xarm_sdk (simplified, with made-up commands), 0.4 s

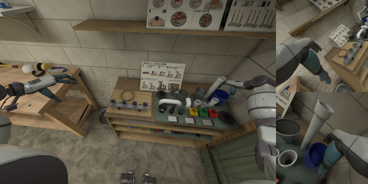R 726 -680 138, 0 0 -100, 99 13 0, 119, tips 22 -20 148, 30 135 150, 6 136 151. L 444 482 334, 36 -20 -91, -79 45 -41, 119, tips 21 14 152, 30 -130 154, 6 -130 154. Base. Camera 121 8 754, 65 7 -75, 11 -99 0
right.set_servo_cartesian([726.1, -679.6, 138.0, -179.7, 0.1, 97.4])
right.set_gripper_position(850)
right.move_thumb(21.6, -19.5, 148.4)
right.move_index(29.7, 135.3, 150.3)
right.move_middle(6.0, 136.0, 151.4)
left.set_servo_cartesian([444.4, 481.9, 334.3, -155.6, 0.2, -119.8])
left.set_gripper_position(850)
left.move_thumb(21.4, 13.5, 151.9)
left.move_index(29.9, -129.6, 153.6)
left.move_middle(5.8, -130.1, 154.5)
base.move(0.0, 0.0, 0.0)

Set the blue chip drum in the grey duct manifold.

right.set_servo_cartesian([725.2, -679.7, 119.1, -179.7, 0.1, 97.4])
right.set_gripper_position(800)
right.move_thumb(21.4, -7.1, 153.2)
right.move_index(29.7, 123.7, 155.0)
right.move_middle(6.0, 122.6, 154.2)
left.set_servo_cartesian([444.3, 481.9, 334.5, -155.6, 0.2, -119.8])
base.move(0.0, 0.1, 0.0)
